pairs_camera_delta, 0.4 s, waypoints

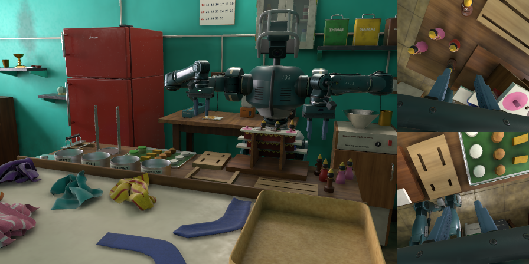R 14 -90 1587, 0 98 22, -94 -8 34, 42. L 457 16 1317, -1 97 22, -100 -2 5, 44. Base. Camera 475, 1 -98 -22

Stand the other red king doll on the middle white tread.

R: position x=+0 y=+0 z=+0 | L: position x=+32 y=+76 z=-9 rotation rx=+0.0 ry=+3.1 rz=+0.3
